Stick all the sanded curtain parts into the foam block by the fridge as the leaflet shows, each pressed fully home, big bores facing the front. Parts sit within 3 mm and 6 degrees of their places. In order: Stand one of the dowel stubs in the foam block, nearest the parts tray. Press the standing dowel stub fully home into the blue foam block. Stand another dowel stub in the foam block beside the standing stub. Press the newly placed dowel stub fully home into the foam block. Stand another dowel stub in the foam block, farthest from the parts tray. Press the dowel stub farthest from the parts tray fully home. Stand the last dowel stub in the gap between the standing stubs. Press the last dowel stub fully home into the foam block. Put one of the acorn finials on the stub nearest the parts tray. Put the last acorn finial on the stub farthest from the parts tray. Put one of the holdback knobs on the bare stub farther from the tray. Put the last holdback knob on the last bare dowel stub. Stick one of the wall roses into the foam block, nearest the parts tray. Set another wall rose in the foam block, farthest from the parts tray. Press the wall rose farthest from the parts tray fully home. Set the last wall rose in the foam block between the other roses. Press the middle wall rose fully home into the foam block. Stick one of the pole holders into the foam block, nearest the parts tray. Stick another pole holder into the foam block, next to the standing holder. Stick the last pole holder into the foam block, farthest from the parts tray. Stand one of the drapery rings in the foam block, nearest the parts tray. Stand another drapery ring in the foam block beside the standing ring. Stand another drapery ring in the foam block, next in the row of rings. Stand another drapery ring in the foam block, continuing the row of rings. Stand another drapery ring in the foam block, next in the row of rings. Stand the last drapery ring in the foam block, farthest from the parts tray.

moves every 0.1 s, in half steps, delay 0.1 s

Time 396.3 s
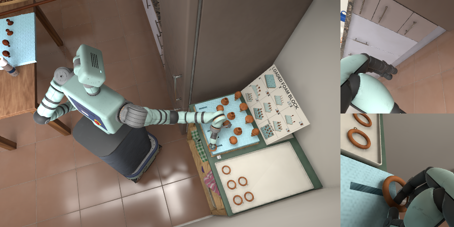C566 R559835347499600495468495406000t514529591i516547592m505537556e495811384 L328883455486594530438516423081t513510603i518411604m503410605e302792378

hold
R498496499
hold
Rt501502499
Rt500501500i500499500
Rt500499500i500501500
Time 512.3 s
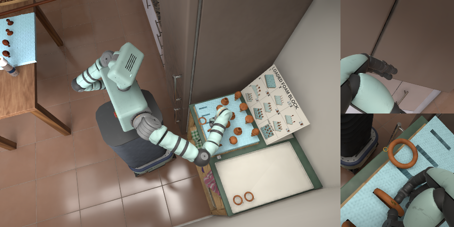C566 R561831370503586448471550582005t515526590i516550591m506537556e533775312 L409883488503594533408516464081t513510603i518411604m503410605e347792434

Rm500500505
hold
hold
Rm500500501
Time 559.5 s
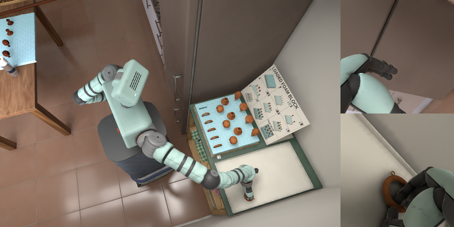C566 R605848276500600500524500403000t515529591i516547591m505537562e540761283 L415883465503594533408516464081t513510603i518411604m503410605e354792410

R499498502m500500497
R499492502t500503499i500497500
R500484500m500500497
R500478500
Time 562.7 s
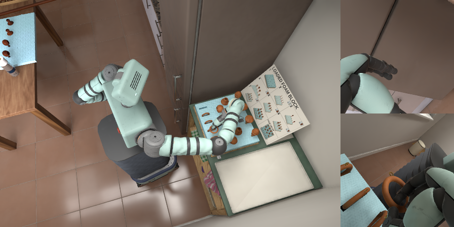C566 R562816371495600496410493458000t515529590i516546591m505537556e552760323 L415883465503594533408516464081t513510603i518411604m503410605e354792410

R453508597501542502500e482562550
R455512596501542502500e476564552
R454516595502540501500
R455526590502538501500
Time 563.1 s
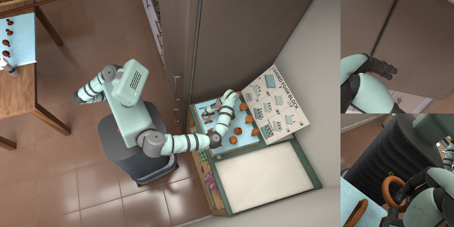C566 R552818392492600497401492488000t515529590i516546591m505537556e548772335 L415883465503594533408516464081t513510603i518411604m503410605e354792410

R462534578502536501500
R476538550502524501500
R487538522502512501500
R493524506
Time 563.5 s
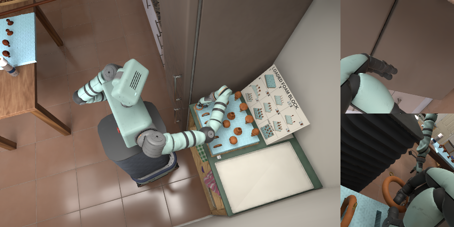C566 R545825409491600499401491512000t515529590i516546591m505537556e542782344 L415883465503594533408516464081t513510603i518411604m503410605e354792410

hold
hold
hold
hold
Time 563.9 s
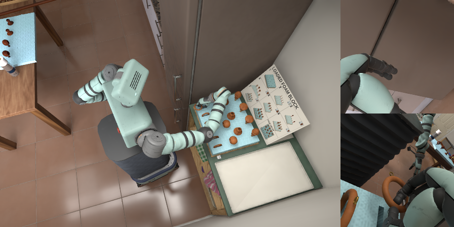C566 R544828410490600500401490514000t515529590i516546591m505537556e541784345 L415883465503594533408516464081t513510603i518411604m503410605e354792410

hold
R499498496
hold
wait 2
R500512500499496498500
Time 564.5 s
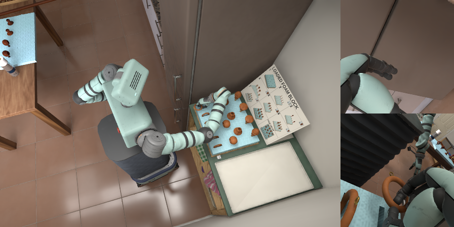C566 R544828409490600500401490514000t515529590i516546591m505537556e541784344 L415883465503594533408516464081t513510603i518411604m503410605e354792410

R501528502501492496500
R499530502501492498500
R498526501
R499514498499498498500
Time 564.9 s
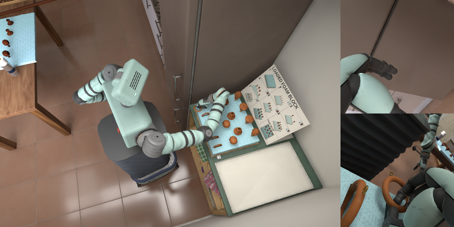C566 R544834410492600500401492509000t515529590i516546591m505537556e540785347 L415883465503594533408516464081t513510603i518411604m503410605e354792410

R499502498
hold
hold
Rt500502500
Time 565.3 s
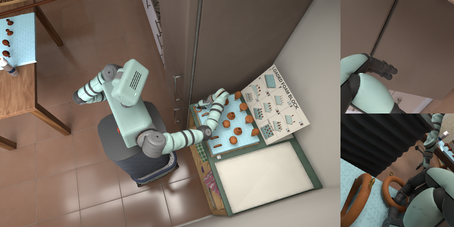C566 R544836410493600500401493508000t515529590i516546591m505537556e539785347 L415883465503594533408516464081t513510603i518411604m503410605e354792410

Rt500501500i500499500
Rt500499500i500501500
hold
Rt500498500i500502500
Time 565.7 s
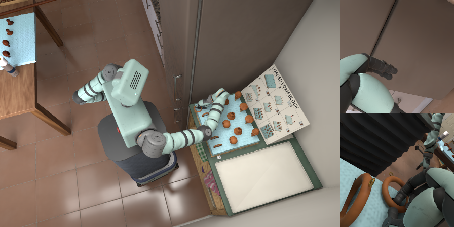C566 R544836410493600500401493508001t515528590i516547592m505537556e539785347 L415883465503594533408516464081t513510603i518411604m503410605e354792410

Rt500497500i500503500
Rt500494501i499507500m500500501
Rt500496500i499507500m500500503
Ri499505500m500500505
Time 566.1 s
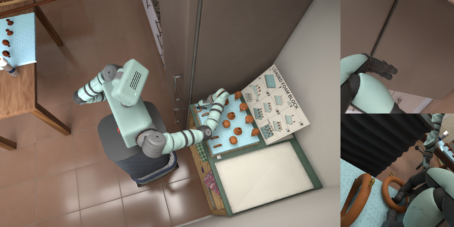C566 R544836410493600500401493508008t515524591i516552592m505537556e539785347 L415883465503594533408516464081t513510603i518411604m503410605e354792410

Rt499499500
Rm500500503
Rm500500502
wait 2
R499486498
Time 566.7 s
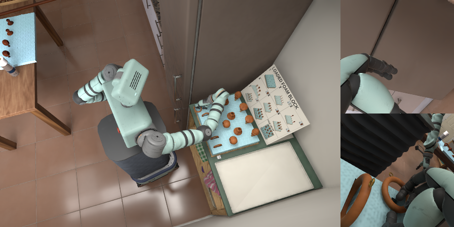C566 R544836410493600500401493508011t514523590i515556592m505536562e539785347 L415883465503594533408516464081t513510603i518411604m503410605e354792410

R501470498
R501448498501502502500
R503432495501508504500
R506432484503526512500e509506463
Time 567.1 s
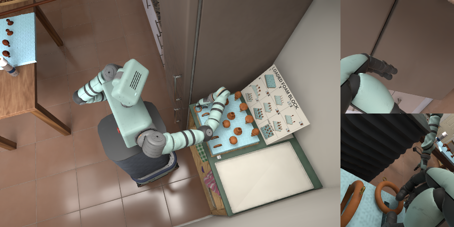C566 R545830410492600500401492509011t514523591i515556592m505536562e541783346 L415883465503594533408516464081t513510603i518411604m503410605e354792410

R510438475505542519500
R513454470508548523500
R512470468508552523500
R510482468510552522500
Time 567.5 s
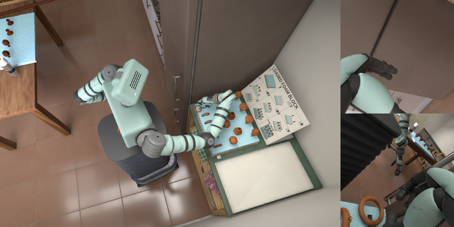C566 R547817406482598508408480535011t514523591i515556592m505536562e542787335 L415883465503594533408516464081t513510603i518411604m503410605e354792410

R508490469514552521500
R508496469516552521500
R508498469517552518500e439576456
R508500469521552515500
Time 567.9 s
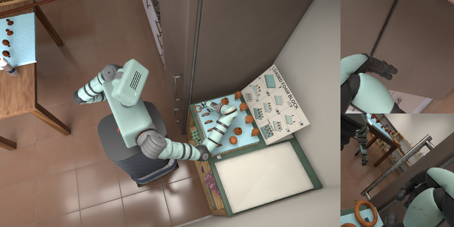C566 R549814400473593526433463564011t514523591i515556592m505536562e534801322 L415883465503594533408516464081t513510603i518411604m503410605e354792410

R507502471520548513500
R506500482510530508500
R500500494503510503500
hold
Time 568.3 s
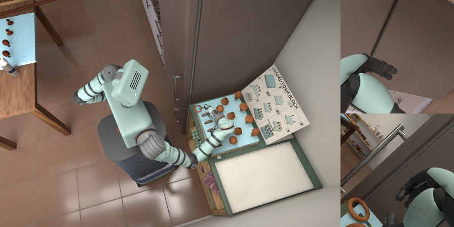C566 R551814395477586545460449577011t514523591i515556592m505536562e521814315 L415883465503594533408516464081t513510603i518411604m503410605e354792410

hold
R500498500
hold
B498504500
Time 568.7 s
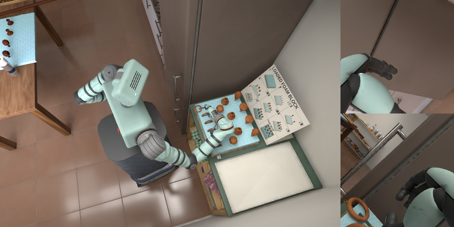C566 R551814395477586546461449577011t514523591i515556592m505536562e521814315 L415883465503594533408516464081t513510603i518411604m503410605e354792410

B494515500
B489528500
B484540500
B482545500
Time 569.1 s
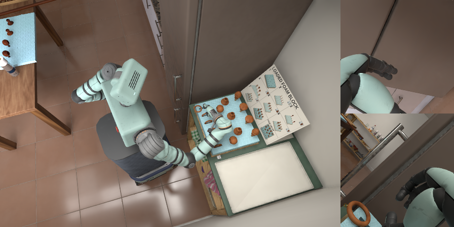C566 R547815398476585546462448576011t514523591i515556592m505536562e516814320 L411882469503594534408515464081t513510603i518411604m503410605e348792415

B483544500
B486536500
B491523500
hold
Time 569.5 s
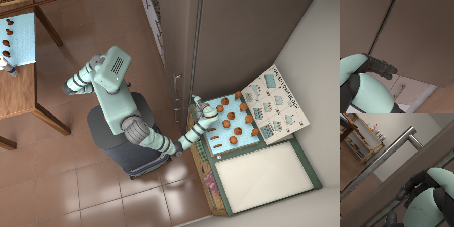C566 R529814414477586545461449577011t514523591i515556592m505536562e501814333 L394884484504594533408516464081t513510603i518411604m503410605e334792428

hold
hold
hold
hold
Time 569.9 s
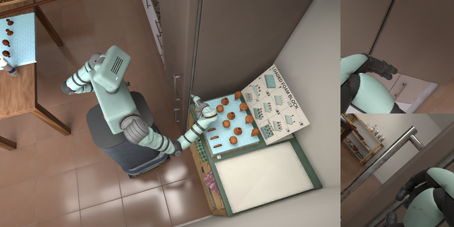C566 R530814413476586546461448576011t514523591i515556592m505536562e499814335 L394883484503594534408516464081t513510603i518411604m503410605e332792430

hold
hold
hold
R506500484509522504500
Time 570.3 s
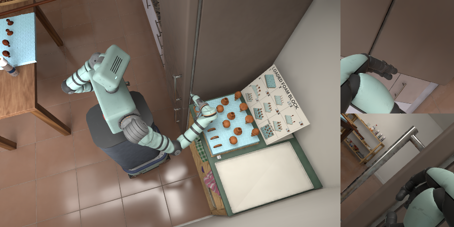C566 R529814415477586546461449577011t514523591i515556592m505536562e499814335 L393883485503594533408516464081t513510603i518411604m503410605e332792430

R508500473520544507500
R505500470524550506500
R503502470524552504500
R505506470523552502500e397540494
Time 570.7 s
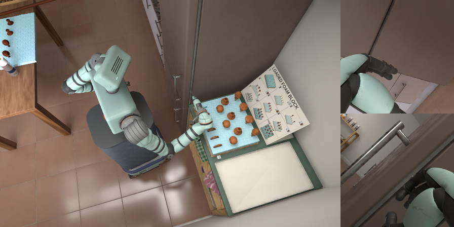C566 R531814411487579560484438577011t514523591i515556592m505536562e486822333 L394883484503594533408516464081t513510603i518411604m503410605e332792430

R505512472525550500500e402528482
R505518472524550498500e399520479
R505526472524552496500e397514485
R504542474523550492500e394510499
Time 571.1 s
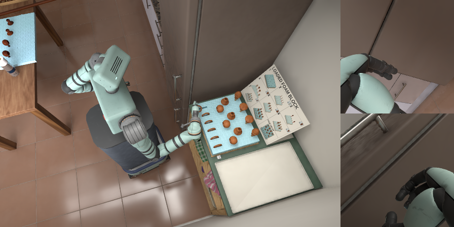C566 R533817404514566574512425565011t514523591i515556592m505536562e464829330 L394883484503594533408516464081t513510603i518411604m503410605e332792430

R503558479520546491500e404504511
R503560487513532495500e436500508
R502552493505516497500e471498499
R501532498501508498500e489498497
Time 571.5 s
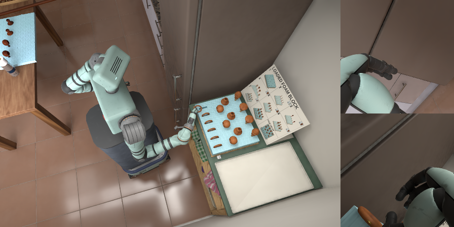C566 R534828400541554573527416547011t514523591i515556592m505536562e445830330 L393883484503594533408516464081t513510603i518411604m503410605e332792430

hold
R500500500500500500500
hold
hold
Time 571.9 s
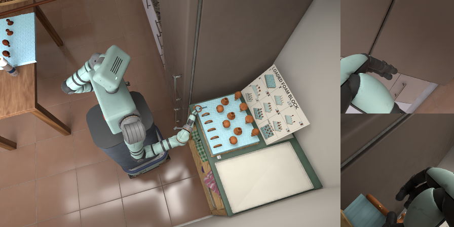C566 R534832399544553572527415545011t514523591i515556592m505536562e444830330 L394883484503594533408516464081t513510603i518411604m503410605e332792430

hold
hold
R504498501
R505498503
hold
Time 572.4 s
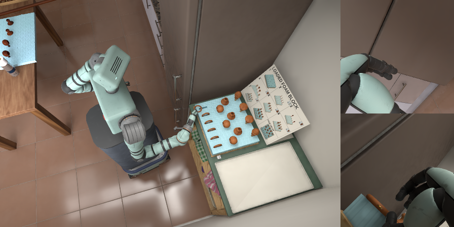C566 R535832399544553572527415545011t514523591i515556592m505536562e444830330 L394883484503594533408516464081t513510603i518411604m503410605e332792430

hold
hold
R505506513e512500497
R510512524501498502500e523502494
R512514524e522502498
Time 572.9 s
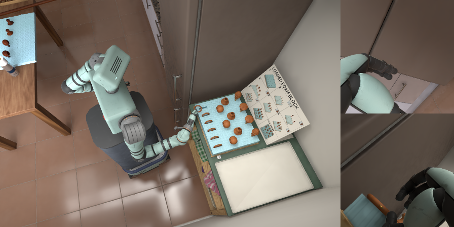C566 R535833401544553572527415545011t514523591i515556592m505536562e445830330 L394883484503594533408516464081t513510603i518411604m503410605e332792430

R511512518e517500502
R507506511e509500502
Re502500499
hold
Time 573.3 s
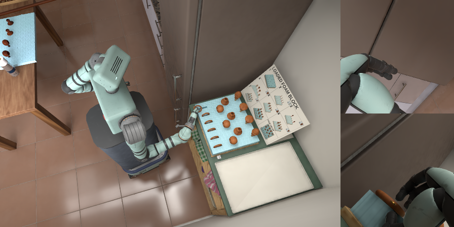C566 R537835405543553573528415545011t514523591i515556592m505536562e449830330 L394883484503594533408516464081t513510603i518411604m503410605e332792430

hold
Rt501503500i500497500
Rt500505500i500495500
Ri500495500
Rt500503500i500495500
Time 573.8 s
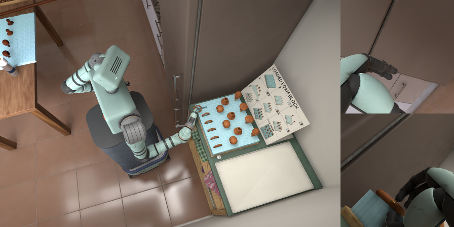C566 R537835405543553573528415545008t514525591i515553592m505536562e449830330 L394883484503594533408516464081t513510603i518411604m503410605e332792430

Ri501495500
Rt501501500i501495500
Rt500502500i500495500
Rt500499499i500499499
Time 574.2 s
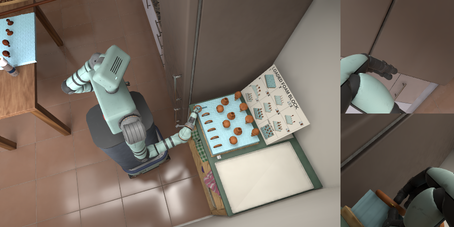C566 R537835405543553573528415545002t515528591i516548592m505536562e449830330 L394883484503594533408516464081t513510603i518411604m503410605e332792430

Rt500501498i500498498m500500499
Rt501502498m500500497
R500496500t501504499i501497499
R500490500m500500497e504500491
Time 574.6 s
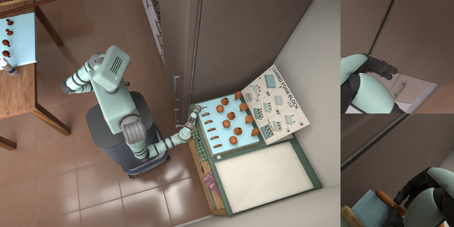C566 R537835405543553573528415545001t515528590i516546591m505537561e449830330 L394883484503594533408516464081t513510603i518411604m503410605e332792430

R502486499m500500497e508498483
R502482499t500503499e510496481
R500480500i500497498m500500498e510496481
R500486500e505498488
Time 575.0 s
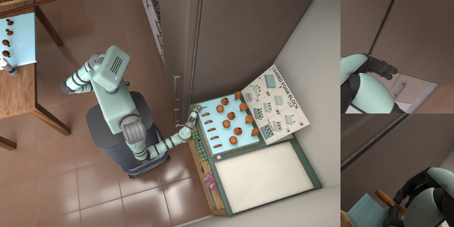C566 R537833405543553573528415545000t515529590i516546592m505537557e451830327 L394883484503594533408516464081t513510603i518411604m503410605e332792430

Re501500498
hold
hold
R504476501495496505500
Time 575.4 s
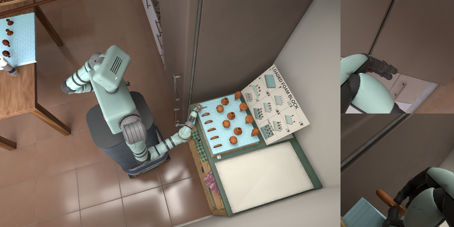C566 R537831405543553573528415545000t515529590i516546591m505537556e451830326 L394883484503594533408516464081t513510603i518411604m503410605e332792430

R507452502487488512500
R511450503476480521500
R516460506466474527500
R519470508460472529500
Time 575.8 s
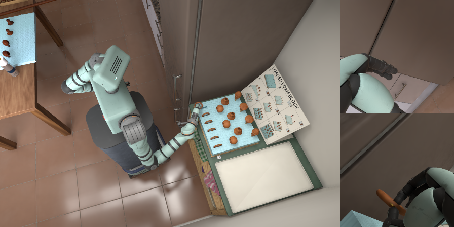C566 R538823406528567569531426560000t515529590i516546591m505537556e463826317 L394883484503594533408516464081t513510603i518411604m503410605e332792430

R519478508458472528500
R517486508455472526500
R517490508455472524500
R517492510454472520500
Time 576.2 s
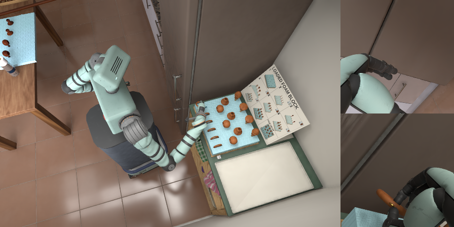C566 R541821407499589545527457586000t515529590i516546591m505537556e490815313 L394883484503594533408516464081t513510603i518411604m503410605e332792430

R515494511453472516500
R513494511452472515500
R511494512451470511500
R511494512451470509500
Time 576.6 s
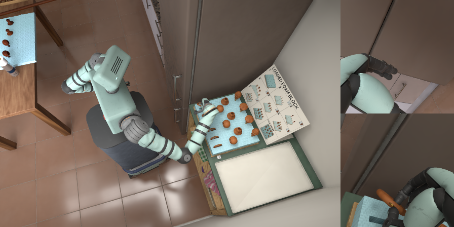C566 R544821408482598508510494599000t515529590i516546591m505537556e512797320 L394883484503594533408516464081t513510603i518411604m503410605e332792430

R511496512450472507500
R509496512449472503500
R509498512450472499500
R507500513450472497500
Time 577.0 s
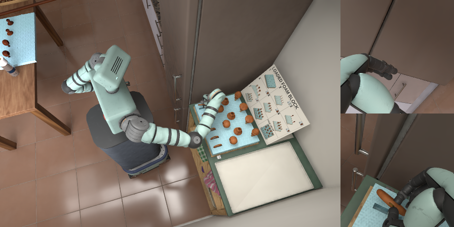C566 R547821409480592466487532594000t515529590i516546591m505537556e525780336 L394883484503594533408516464081t513510603i518411604m503410605e332792430

R505500511451472494500
R504506509463478493500
R503514505476486494500
R501510502487492497500
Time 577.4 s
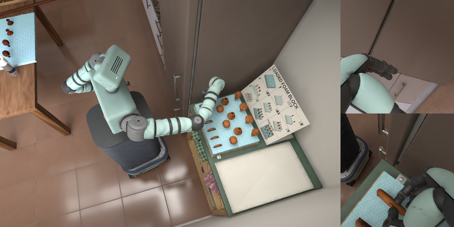C566 R549822410492576436473560575000t515529590i516546591m505537556e527768356 L394883485503594533408516464081t513510603i518411604m503410605e332792430

hold
hold
hold
hold
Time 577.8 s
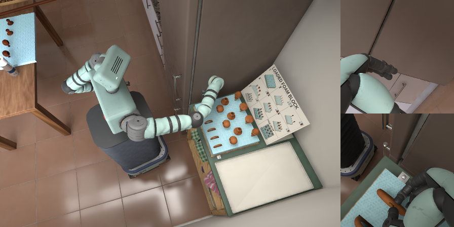C566 R549823410494574433472563572000t515529590i516546591m505537556e527767360 L394883485503594533408516464081t513510603i518411604m503410605e332792430

R496496499
R495496497
hold
hold
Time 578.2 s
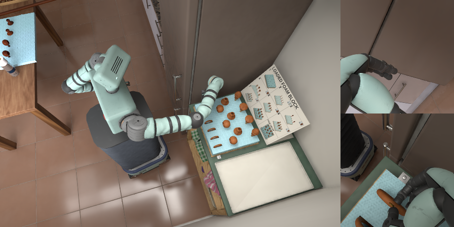C566 R549823410494574433472563572000t515529590i516546591m505537556e527767359 L394883485503594533408516464081t513510603i518411604m503410605e332792430

hold
R500504500497498495500
R502510501494496491500
R502512501495498495500
R498514501
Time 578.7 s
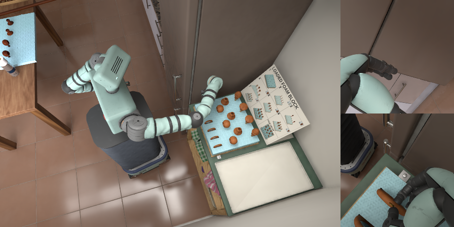C566 R549825410497572431473566570000t515529590i516546591m505537556e527768361 L394883485503594533408516464081t513510603i518411604m503410605e332792430

R496514499
R497514497
R497514497
R498514499
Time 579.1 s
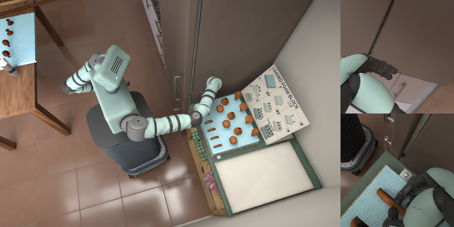C566 R549828410497571430473567569000t515529590i516546591m505537556e526770362 L394883485503594533408516464081t513510603i518411604m503410605e332792430

hold
R498500499
hold
hold
Rt500502500i500498500
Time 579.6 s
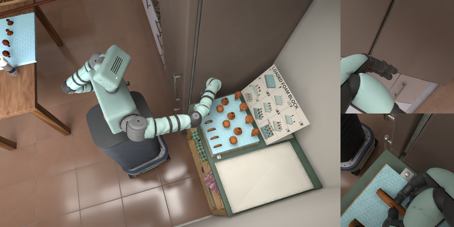C566 R549831410497572430473567570000t515528590i516546591m505537556e525771362 L394883485503594533408516464081t513510603i518411604m503410605e332792430

Rt500501500i500499500
R498496499t500499500i500501500
Ri500502500
Rt500498500i500502500
Rt500497500i500503500
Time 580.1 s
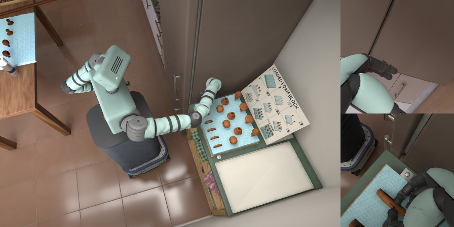C566 R549830410497572430473567570002t515527590i516547591m505537556e525771362 L394883485503594533408516464081t513510603i518411604m503410605e332792430

Rt500494501i499507500m500500501
Rt500496500i499507500m500500503
Rt500499500m500500505
hold
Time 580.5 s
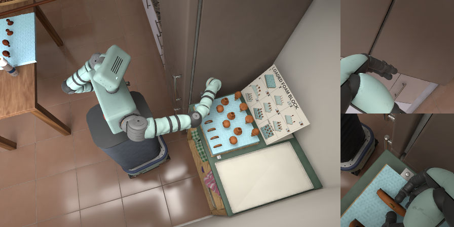C566 R549830410497572430473567570010t514522591i515553591m505536557e525771362 L394883485503594533408516464081t513510603i518411604m503410605e332792430

Ri500501500m500500503
hold
hold
R500488506t499494500i499506500
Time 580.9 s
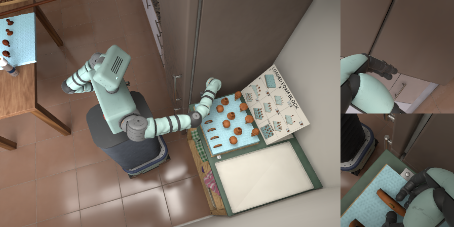C566 R549830410497572430473567570010t514523590i515555591m505536562e525771362 L394883485503594533408516464081t513510603i518411604m503410605e332792430

R497476513t499489501i499511500
R496458517502500499500t499490501i499510500
R499440511504500501500t499494500i499506500
R502428477515506502500
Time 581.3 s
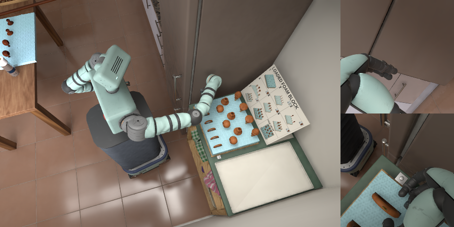C566 R549824413497572431473566570025t513513591i514565592m505536562e526768364 L394883485503594533408516464081t513510603i518411604m503410605e332792430

R507424440528512505500e525488390
R510436413537514507500e513510360
R513454398543516507500
R513468391545518507500
